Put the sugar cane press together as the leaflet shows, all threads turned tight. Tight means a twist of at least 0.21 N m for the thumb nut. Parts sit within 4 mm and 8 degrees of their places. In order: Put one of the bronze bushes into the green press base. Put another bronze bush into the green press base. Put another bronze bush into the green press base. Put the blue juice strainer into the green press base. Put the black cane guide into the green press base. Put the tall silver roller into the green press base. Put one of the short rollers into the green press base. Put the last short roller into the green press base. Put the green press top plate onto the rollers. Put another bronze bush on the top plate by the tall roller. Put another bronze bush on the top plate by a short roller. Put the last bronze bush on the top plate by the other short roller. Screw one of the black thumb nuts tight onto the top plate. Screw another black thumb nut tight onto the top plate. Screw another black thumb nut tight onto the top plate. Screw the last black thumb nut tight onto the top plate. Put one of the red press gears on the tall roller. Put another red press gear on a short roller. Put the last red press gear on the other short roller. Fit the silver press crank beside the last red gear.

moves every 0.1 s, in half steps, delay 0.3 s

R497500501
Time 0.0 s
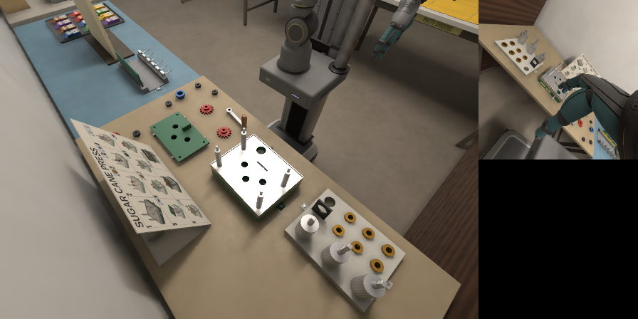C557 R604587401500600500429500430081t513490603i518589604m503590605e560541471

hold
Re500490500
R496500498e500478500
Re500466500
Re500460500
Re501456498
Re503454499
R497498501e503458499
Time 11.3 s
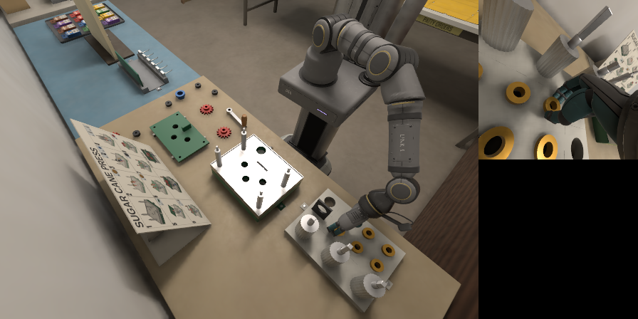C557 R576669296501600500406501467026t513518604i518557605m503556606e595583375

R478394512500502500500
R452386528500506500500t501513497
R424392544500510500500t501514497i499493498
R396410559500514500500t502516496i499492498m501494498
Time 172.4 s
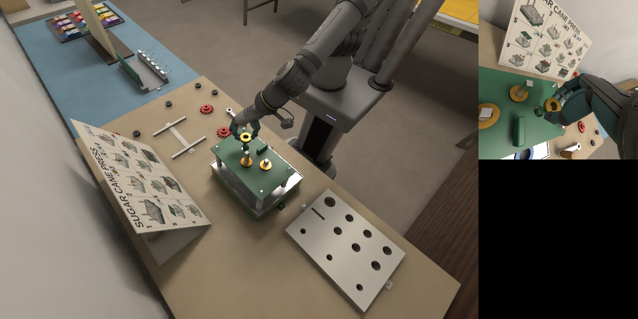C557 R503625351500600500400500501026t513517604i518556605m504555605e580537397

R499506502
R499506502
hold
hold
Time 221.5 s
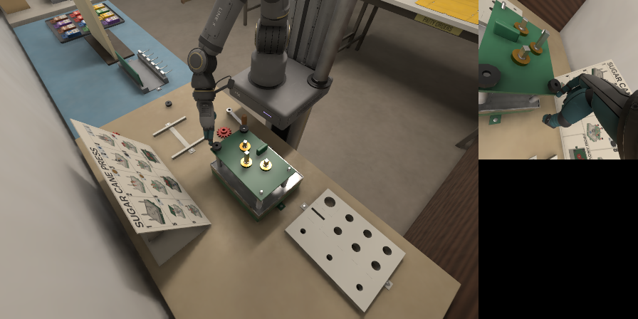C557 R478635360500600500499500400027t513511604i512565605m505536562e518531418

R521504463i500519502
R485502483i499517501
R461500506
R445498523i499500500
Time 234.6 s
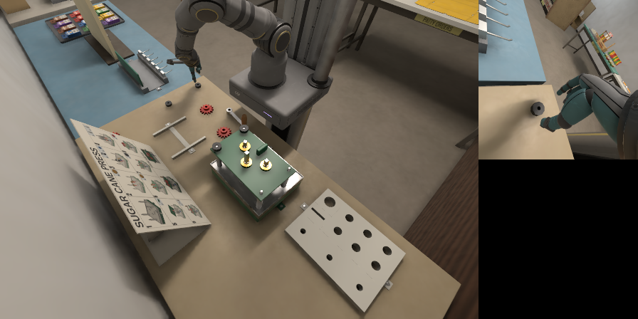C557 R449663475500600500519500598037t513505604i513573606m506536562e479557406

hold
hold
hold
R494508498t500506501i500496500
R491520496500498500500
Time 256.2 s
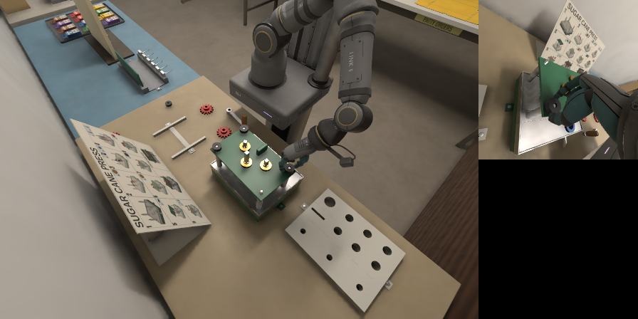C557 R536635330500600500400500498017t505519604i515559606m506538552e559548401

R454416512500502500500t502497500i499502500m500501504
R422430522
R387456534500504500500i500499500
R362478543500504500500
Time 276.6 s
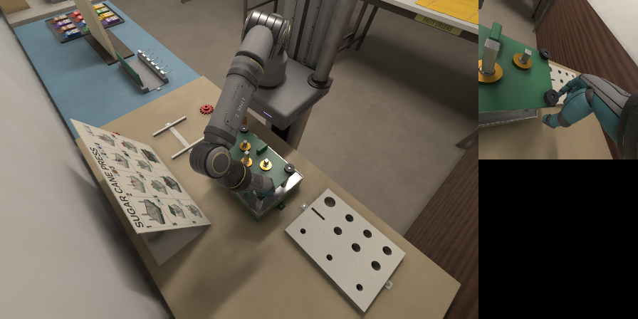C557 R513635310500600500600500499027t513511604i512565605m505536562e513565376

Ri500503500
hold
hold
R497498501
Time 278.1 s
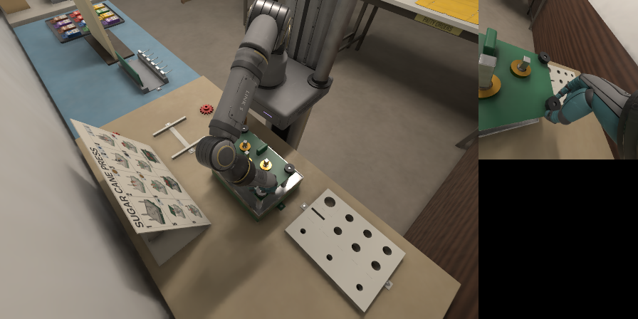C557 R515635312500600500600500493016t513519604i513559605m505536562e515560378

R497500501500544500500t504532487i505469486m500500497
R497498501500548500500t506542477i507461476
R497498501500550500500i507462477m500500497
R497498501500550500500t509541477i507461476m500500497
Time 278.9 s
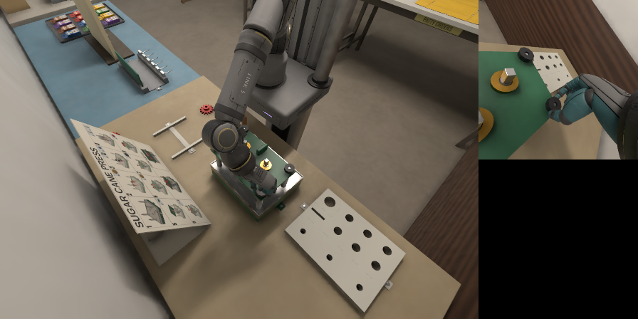C557 R515635312500600500587500450010t508523604i514556605m505536558e518551384

R496498498500552500500
R496498498500552500500t515541476m500501498
R496498498500546500500
R496496498499536502500
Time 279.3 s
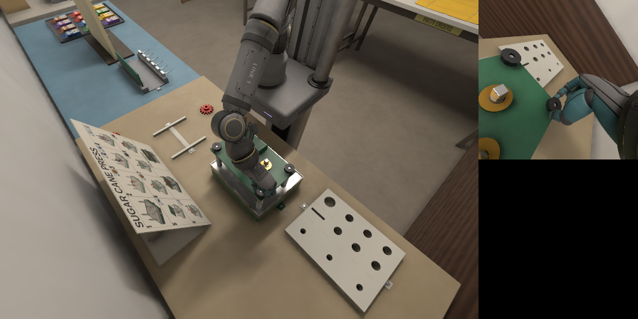C557 R515635312500600500569500428010t506523603i515556605m505536555e520547389

R496496498499526502500t518541476m500501499
R494496498499520502500
R494498500500518500500t521541476i506462477
R494498500500518500500
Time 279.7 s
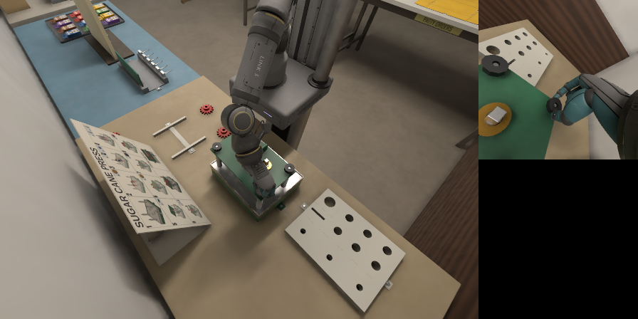C557 R515635312500600500550500413010t503524603i515555605m505537553e523543392

R494496500500518500500
R497498501500500500500t521542475
hold
Rt522542474
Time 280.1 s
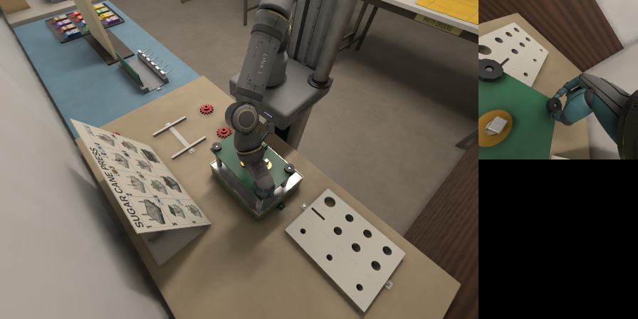C557 R515635312500600500542500409011t504524603i515555605m505538553e524542393

hold
hold
Rt521542475i507462477
Rt512522493i501479492
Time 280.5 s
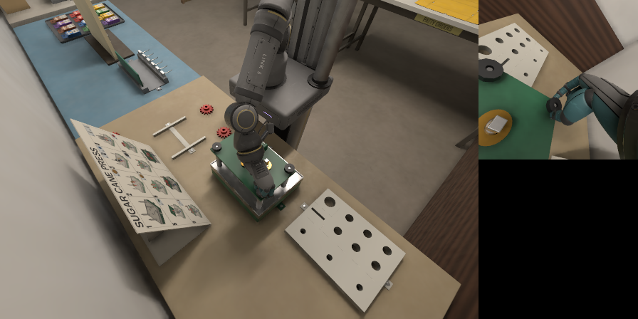C557 R515635312501600500543500410011t505523603i515555605m505538553e524542393

R497498501500504500500t499500500i501500500
Rt500499500i501501500
R496496500t501499500i501502500
R497496501500504500500t502498500i500502500
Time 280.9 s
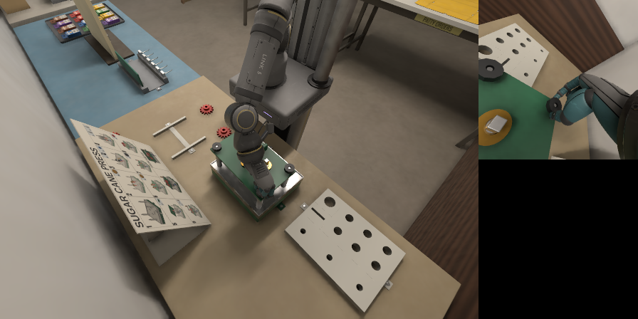C557 R515635312501600500544500410012t504522603i514556605m505538553e524542393

R497494501t502497500i500502500
R499484502t505489500i499510500m500499504
R499470502t506486501i498517500m500500505
R498444506t505489501i497513500m500500505
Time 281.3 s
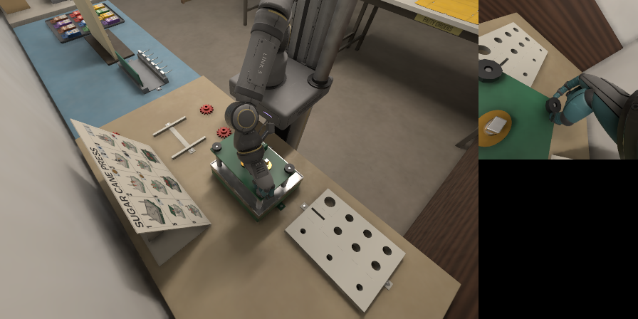C557 R515635312500600500542500409016t504520603i516559605m505538553e524542393

R493424512500498500500t504494501i498505500m500500505
R483420536500494500500i499499500m500499504
R470430563500492500500t502500500m500499504
R458450597500488500500
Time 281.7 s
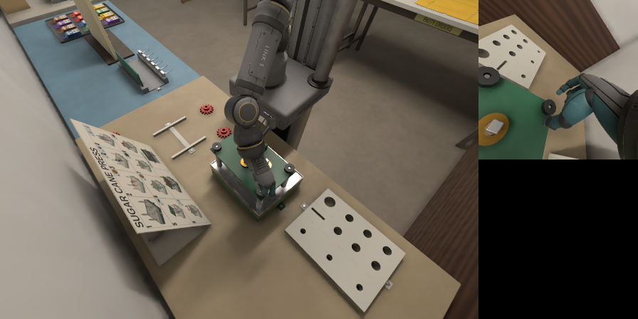C557 R515629313500600500541500409036t510507604i514574605m505538558e525541396

R449468620500484500500
R442484636500480500500
R440494642503480499500
R439500644503480499500
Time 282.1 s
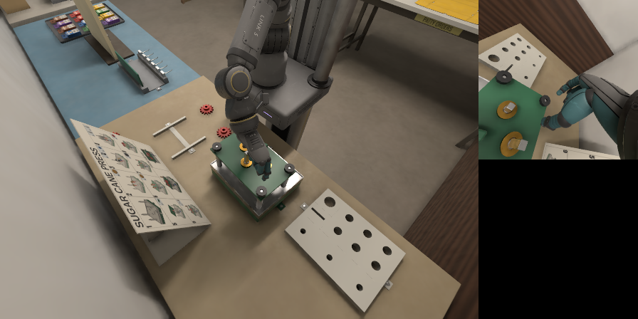C557 R510618323500600500546500411035t512507605i513572605m505537562e524535406

R440506642503480499500
R438512641500478500500
R442518636500480500500
R449528620502482501500
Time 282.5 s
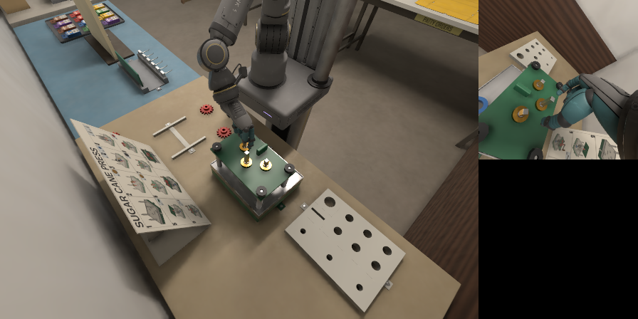C557 R500617346500600500555500417035t513507605i513572605m505537562e521530420

R459536596503486499500
R473542560
R485540531
R494526510
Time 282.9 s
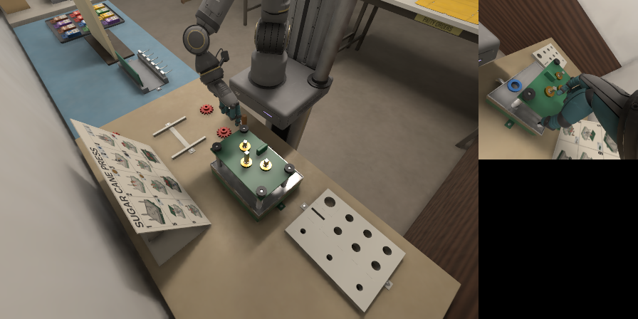C557 R491620368500600499564500423035t513507605i513572605m505537562e520529429

R497514503
R497504501
hold
hold
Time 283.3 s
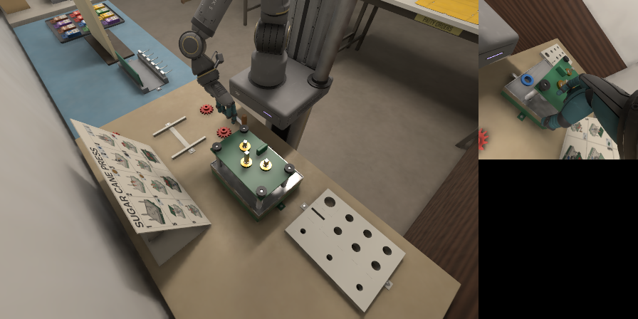C557 R489626373500600500566500425035t513507605i513572605m505537562e518529426

hold
Rt500498500i500502500m500500503
Rt500493501i502508501m499504519
Rt500487500i503514500m498524537
Rt500486499i504513499m499544537
Rt500490498i502508498m499544522
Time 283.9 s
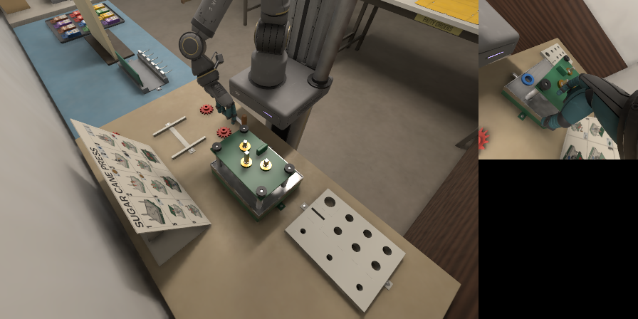C557 R489626373500600500566500425037t513506605i513573606m505536565e518530425

Ri502504499m500532506
Rm500516500
hold
R497500501t500502501i500497501m500496500
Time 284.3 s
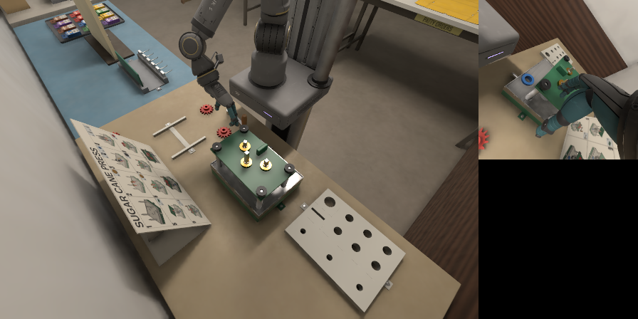C557 R489626373500600500566500425079t513491604i517587605m503579605e518530425

R493504512500498500500t500507501i500490501m500489500
R487508527500494500500t500511501i500488501m500488500
R475518557500490500500t500511501i500489500m500489500
R461528586500488500500t500509500i500497499m500495500
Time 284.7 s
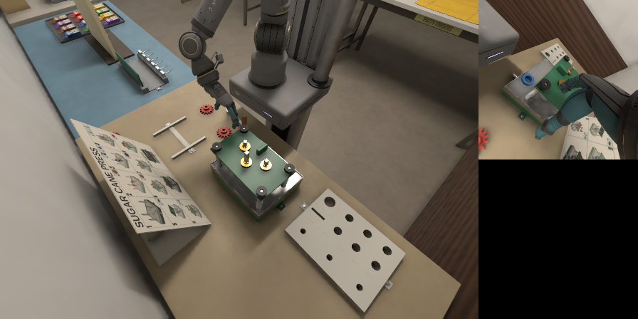C557 R489626373500600500566500425081t512491604i518587605m504586605e518530425

R448538613500484500500t500506499i500496500m500496500
R441544629500482500500t500503498i500497500
R437548638500478500500t500505501i500490500m500494500
R436550642500478500500t500501500i500499500m500499500e421540440
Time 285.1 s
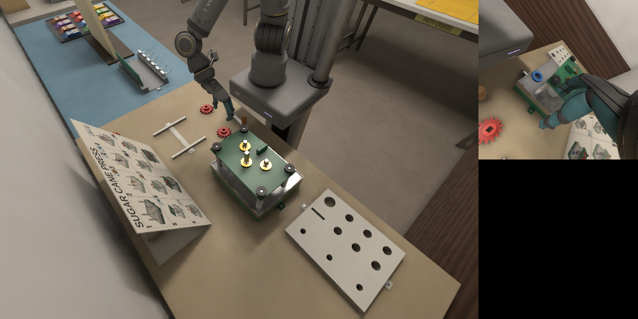C557 R484630383500600500570500429058t513504606i518575605m504574605e517530424

R436556642502478501500i500501500
R436560640502480501500
R439570635502480501500
R445580624500482500500
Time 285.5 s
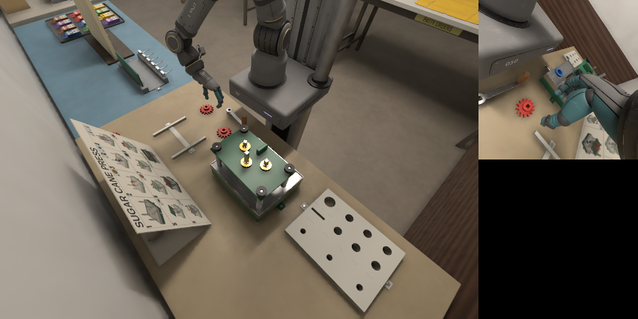C557 R474638406500600499578499437050t513507605i518570605m504571605e507534416

R457594595500484500500
R472602564
R485588533
R494566515
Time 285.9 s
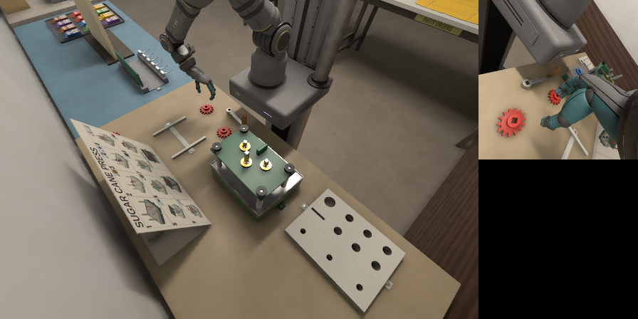C557 R464649427500600499584499446053t513506605i518572605m504572605e489545410

R498538506501498503500
hold
hold
hold
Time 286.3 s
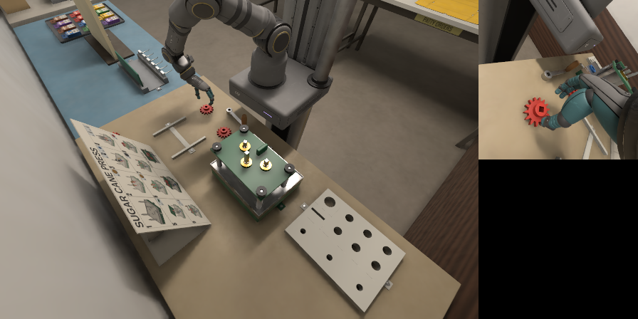C557 R461663433500600499586499449053t513506605i518572605m504572605e476557411

hold
R500508500t500504500i500495500m500495500
R500520500
R500532500t500504500i500495500m500495500
R500538500t500504500i500495500m500495500
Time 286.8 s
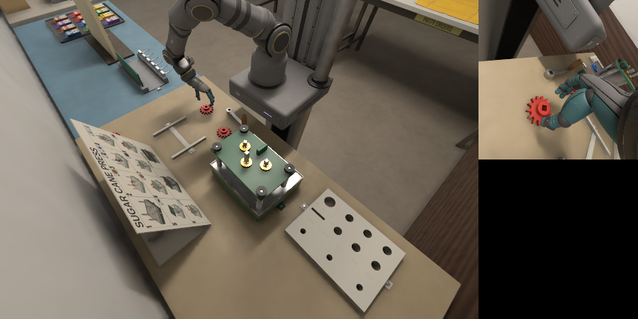C557 R461665434499600500586500449053t513506605i518572605m504572605e476559411

R499536502t500504500i500495500m500495500
R500530500t500504500i500495500m500495500
R500520500t500504500i500495500m500495500
Rt500504500i500495500m500495500
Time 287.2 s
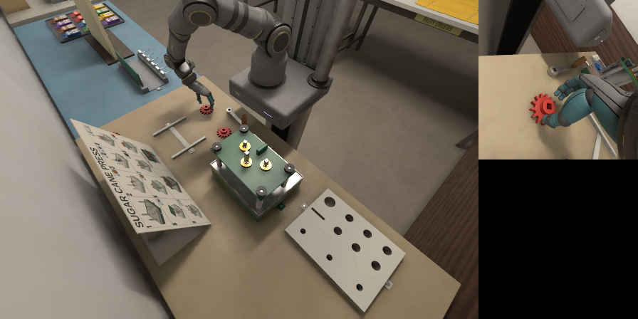C557 R461670434500600500586500449041t513511605i518565605m504565605e474562411

Rt500505500i500495500m500495500
Rt500505500i500494500m500495500
Rt500505500i500494500m500495500
Rt500505500i500499500m500495500
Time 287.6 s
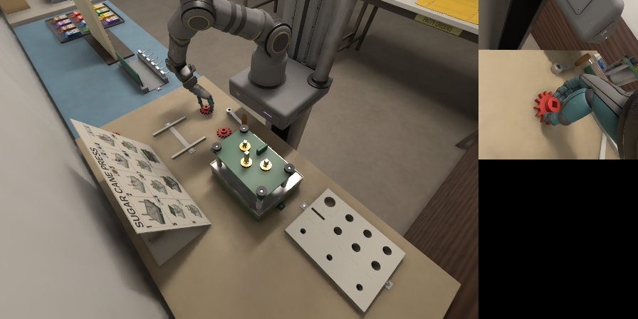C557 R461673434500600500586500449030t513516605i517559605m504559605e472565411

Rt500501500m500495500
Rt500507498i500494498m500498499
Rt501514496i500489497m500497498
Rt501515496i500489497m500497498
R500500500501500498500
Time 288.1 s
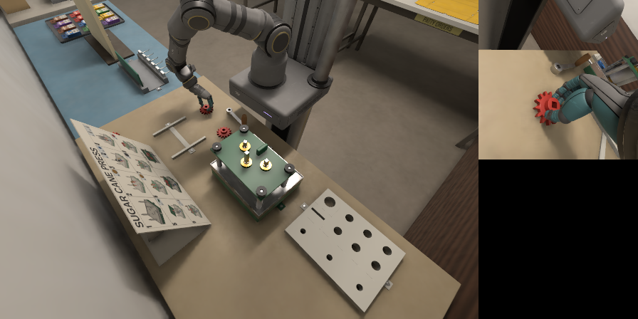C557 R461673434499600500586500449024t513519605i518556606m504554606e472565411

Rm500496498
hold
hold
R498486499
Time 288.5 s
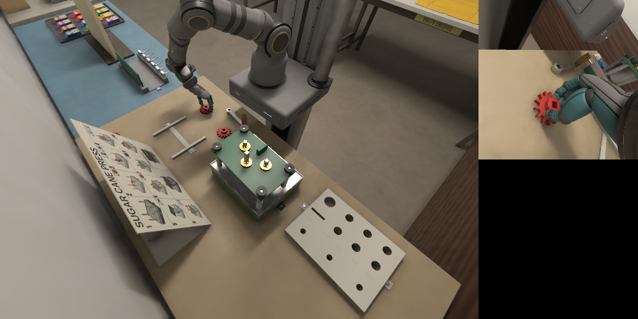C557 R461673434500600500586500449021t513520604i518554605m504554605e472565411

R499468497t502515496i499489497
R501434492500502500500t502516496
R506406479500506500500m500495498
R514386450500512500500t502517495i499488496
R522384418500518500500t502518495i499487496
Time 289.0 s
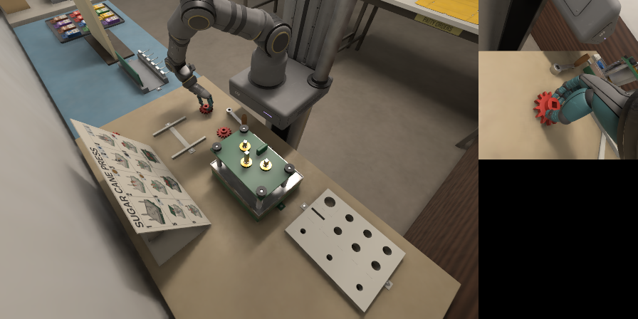C557 R461672434500600500586500449021t513520604i518554605m503554605e472564411

R532394390500524500500
R539408373500528500500
R544420365498532499500
R546426361498532499500
